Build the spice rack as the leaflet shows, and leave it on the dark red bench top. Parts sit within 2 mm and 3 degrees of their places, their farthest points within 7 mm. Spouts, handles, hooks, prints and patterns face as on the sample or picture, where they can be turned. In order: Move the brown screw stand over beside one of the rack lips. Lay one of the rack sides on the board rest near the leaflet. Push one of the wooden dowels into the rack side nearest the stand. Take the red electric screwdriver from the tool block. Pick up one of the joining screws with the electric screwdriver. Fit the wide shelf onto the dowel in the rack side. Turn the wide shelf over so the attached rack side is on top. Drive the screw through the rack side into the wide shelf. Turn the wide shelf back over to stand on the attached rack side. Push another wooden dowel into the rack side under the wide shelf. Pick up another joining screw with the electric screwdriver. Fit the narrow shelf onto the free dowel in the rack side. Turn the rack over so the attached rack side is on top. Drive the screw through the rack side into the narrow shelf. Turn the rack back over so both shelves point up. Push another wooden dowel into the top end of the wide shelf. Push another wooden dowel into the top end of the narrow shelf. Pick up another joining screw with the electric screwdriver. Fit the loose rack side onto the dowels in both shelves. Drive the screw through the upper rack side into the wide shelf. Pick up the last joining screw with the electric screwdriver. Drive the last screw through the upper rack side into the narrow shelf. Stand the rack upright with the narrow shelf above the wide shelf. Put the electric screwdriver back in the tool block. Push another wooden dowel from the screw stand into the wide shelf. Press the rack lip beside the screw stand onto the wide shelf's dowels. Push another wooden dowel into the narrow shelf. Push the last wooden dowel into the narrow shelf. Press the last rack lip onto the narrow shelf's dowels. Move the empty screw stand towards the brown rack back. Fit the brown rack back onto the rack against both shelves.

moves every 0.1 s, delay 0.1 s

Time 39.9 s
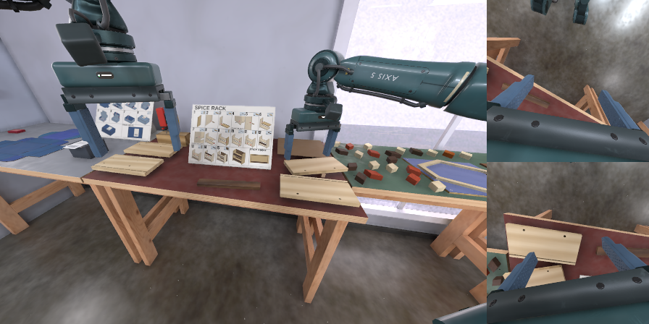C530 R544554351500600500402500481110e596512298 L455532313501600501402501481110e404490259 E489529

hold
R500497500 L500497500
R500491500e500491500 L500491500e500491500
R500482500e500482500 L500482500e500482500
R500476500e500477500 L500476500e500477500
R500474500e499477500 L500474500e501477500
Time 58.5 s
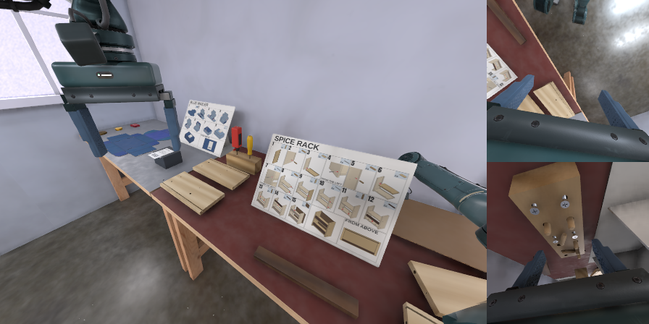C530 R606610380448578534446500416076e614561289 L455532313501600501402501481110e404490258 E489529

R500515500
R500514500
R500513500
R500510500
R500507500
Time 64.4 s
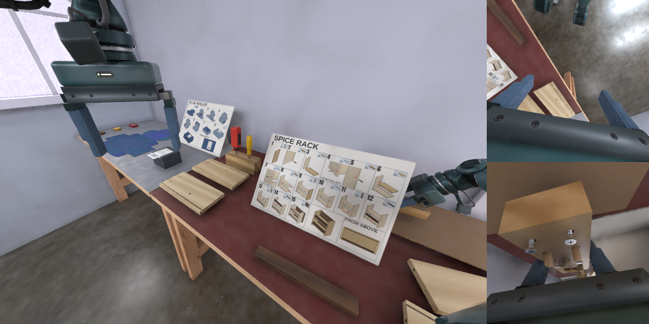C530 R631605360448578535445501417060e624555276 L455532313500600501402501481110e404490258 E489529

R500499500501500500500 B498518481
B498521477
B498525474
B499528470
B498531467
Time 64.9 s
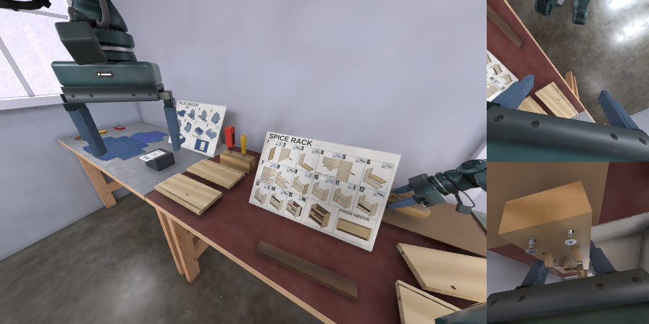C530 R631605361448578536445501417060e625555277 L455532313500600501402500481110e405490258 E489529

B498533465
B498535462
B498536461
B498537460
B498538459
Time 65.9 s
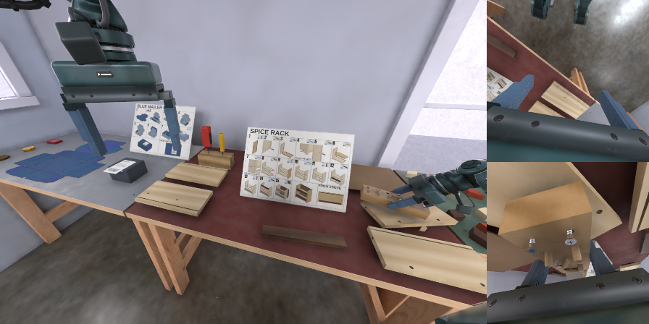C530 R631604361448578536445501417060e625555277 L455532313500600501402501481110e406490258 E489529

B498533464
B498530467
B498528470
B498525473
B499522476
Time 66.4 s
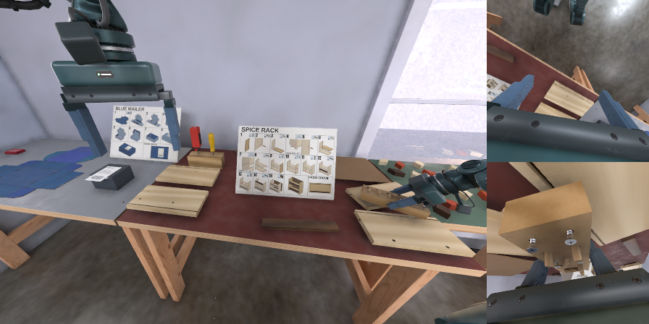C530 R631604361448578536445501417060e624555275 L455532313501600501402501481110e404490258 E489529

B499518480
B499514485
B499510489
B499506493
hold
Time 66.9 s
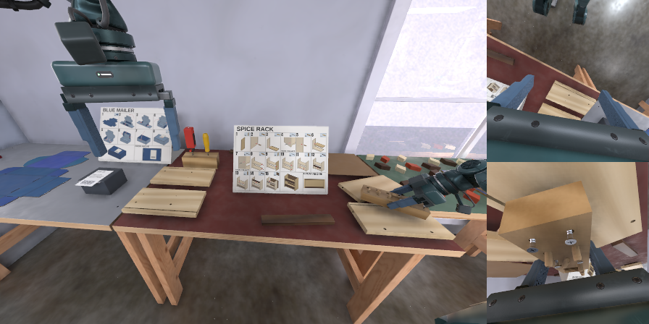C530 R631604361448578536445501417060e625555275 L455532313501600501402501481110e405490258 E489529

hold
hold
hold
hold
R497499500500499500500
R493500501500498500500
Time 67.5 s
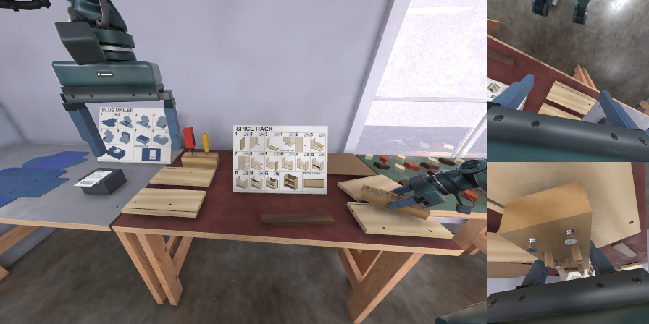C530 R631604361448578535445501416060e624555275 L455532313501600501402501481110e404490258 E489529

R486500503499496500500
R480500504499495500500
R473499505500493500500
R470499506500492500500
R467499507500491500500
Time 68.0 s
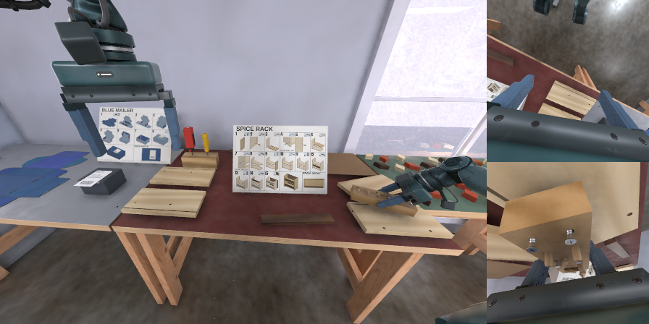C530 R621605363445578530453501412060e624556276 L455532313501600501402501481110e404490258 E489529

R466499507500491500500
R466499506500492500500
R467499506500492501500
R466500507500491501500
R466500507500491500500
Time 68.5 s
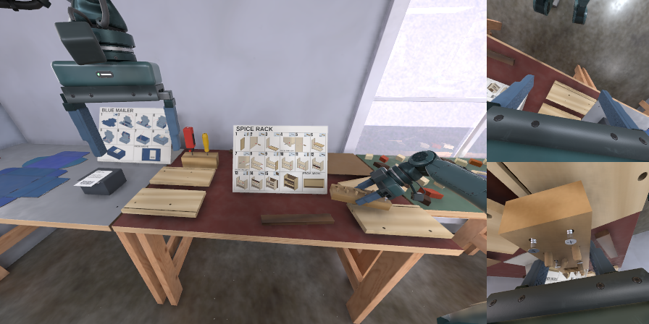C530 R602604366441578520468500405060e621558280 L455532313501600501402501481110e404490258 E489529

R467500507501491500500
R467500506501492500500e492500513
R466501506500492500500
R467501506500493500500
R466502506500493500500
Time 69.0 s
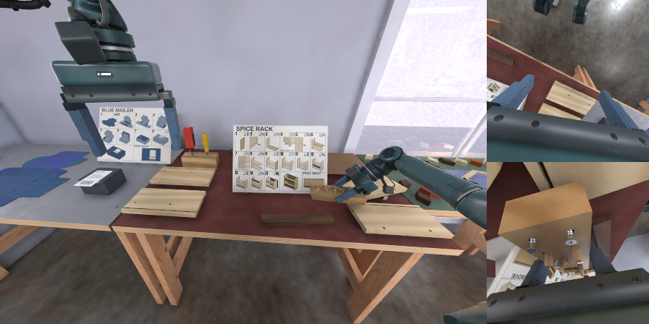C530 R584605370439578511483501401060e616559288 L455532313501600501402501481110e404490258 E489529

R467503506500493500500
R469505505500494500500
R472507504500496500500
R474508503500497501500
R475510503
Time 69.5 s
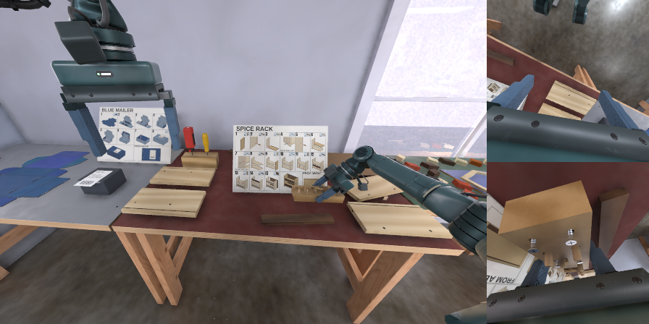C530 R566608373438578504494501400060e608563295 L455532313501600501402501481110e404490258 E489529

R479511502500499500500
R483511501
R488510501
R492510501
R495509501
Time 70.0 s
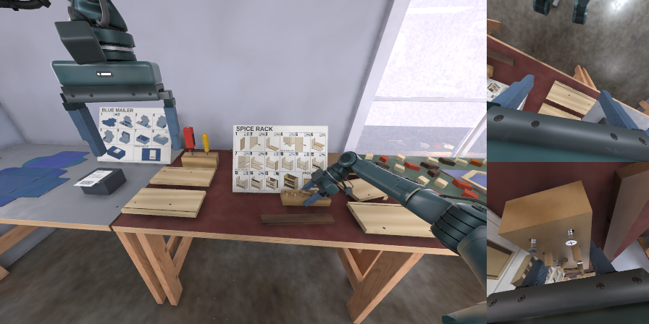C530 R558614374438578504495501400060e605566297 L455532313501600501402501481110e404490258 E489529

R497508500
R499506500
R500505500
R500504500
R500503500
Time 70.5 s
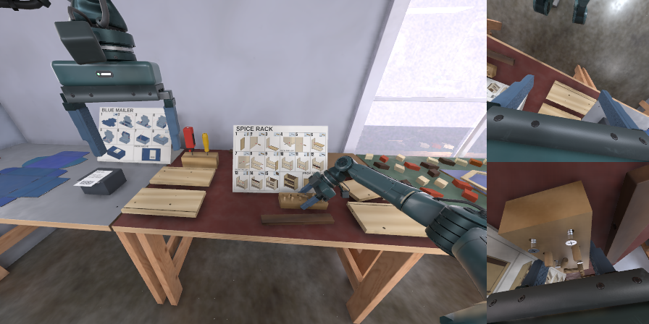C530 R557618374438578504495501400060e604568298 L455532313501600501402501481110e404490258 E489529

hold
hold
R500500500
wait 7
R500500500500500500516
hold
hold
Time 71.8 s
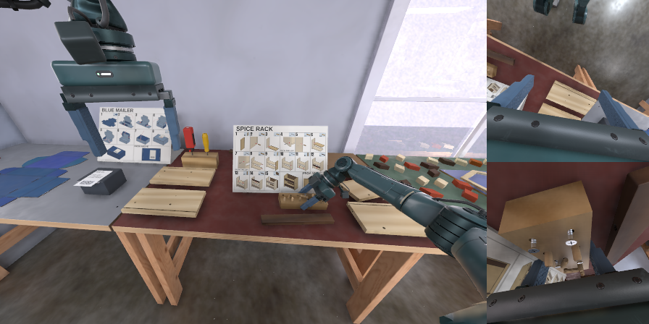C530 R557618374438578504495501400061e604568298 L455532313501600501402501481110e404490258 E489529

hold
hold
R500497500 L499504502501499497500
R500492500 L498509504503499493500
R500483500 L495517508506498487500
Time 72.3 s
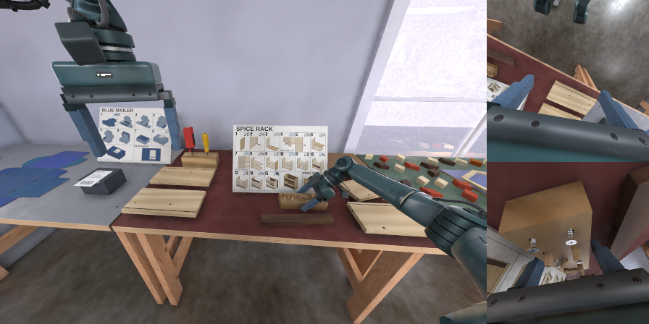C530 R557618374437578504495501400076e603568298 L455533314502600501402502481110e403490258 E489529

R500474500 L493525512509496480500
R500474500 L491530515511495476500
R500480500 L490532516511494476500e458537481
R500489500 L490531517512492476500e463538479
L490531517512491476500e466541478
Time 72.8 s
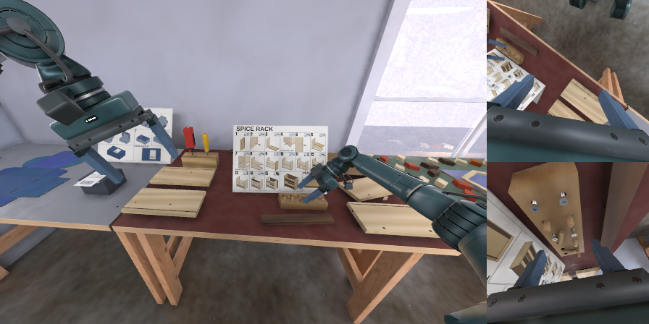C530 R557607374438578504495501400076e605564298 L451546320536592518411539477110e384505252 E489529

R500499500 L488531517512489477500
L487530518513488478500
L487530518513486479500
L486529518513484480500
L484529518513483482500
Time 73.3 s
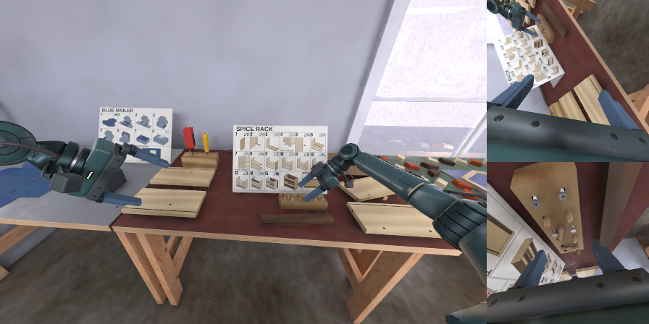C530 R557606374438578504495501400076e605564298 L444565330562559551445580475110e368531238 E489529

L483530519513482483500
L484528518512482485500e499505498
L486524515510483488500e504487509
L485521514510483490500e506488517
L481524515511481490500e505504521
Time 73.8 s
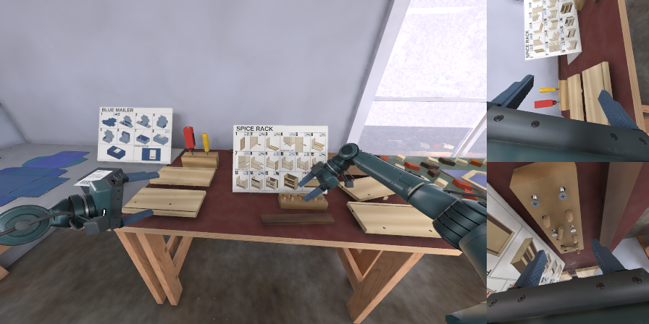C530 R557605374438578504495501400076e605564298 L436578338556531577474595481110e367534237 E489529

L478529517511478490500e504520524
L477531517511476491500e505531526
Re500500500 L478530516511475493500e507538526
L482528514509479495500e509539522
L486525513506484497500e509536516
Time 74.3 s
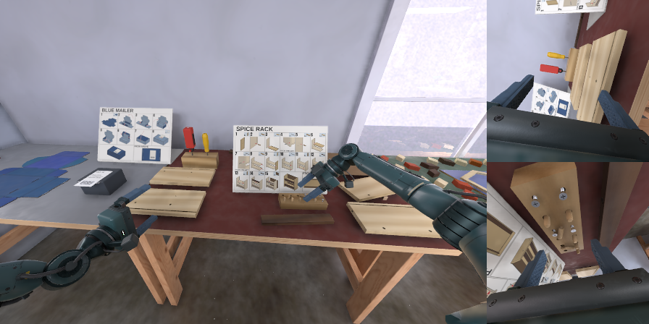C530 R557606374438578504495501400076e605564298 L426594346523506597495600495110e370546250 E489529

L491519511504490498500e508525512
L497513509
L500506505
L500502502
hold
